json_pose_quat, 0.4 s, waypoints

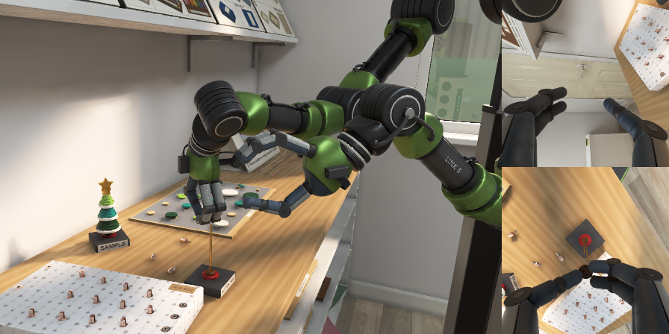R 596 147 946, -1 1 -100, -54 84 1, 8, tips 0 -12 128, 12 13 130, -12 13 131. L 507 338 1092, 96 26 -13, -13 -3 -99, 53, tips 0 35 145, 12 -35 146, -12 -35 146. Base. Camera 512 907 1265, -1 -96 -26, -100 0 4
{"right": {"position": [0.596, 0.147, 0.946], "rotation": [0.002, 0.279, -0.960, -0.004], "gripper": 0.008, "thumb": [0.000, -0.012, 0.128], "index": [0.012, 0.013, 0.130], "middle": [-0.012, 0.013, 0.131]}, "left": {"position": [0.507, 0.338, 1.092], "rotation": [0.524, -0.597, 0.457, -0.401], "gripper": 0.053, "thumb": [0.000, 0.035, 0.145], "index": [0.012, -0.035, 0.146], "middle": [-0.012, -0.035, 0.146]}, "base": [0.000, 0.000, 0.000]}

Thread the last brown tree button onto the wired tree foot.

{"right": {"position": [0.593, 0.146, 0.947], "rotation": [0.000, 0.275, -0.961, 0.002], "gripper": 0.000, "thumb": [0.000, -0.007, 0.125], "index": [0.012, 0.009, 0.129], "middle": [-0.012, 0.009, 0.129]}, "left": {"thumb": [0.000, 0.036, 0.145], "index": [0.012, -0.034, 0.146], "middle": [-0.012, -0.034, 0.146]}}
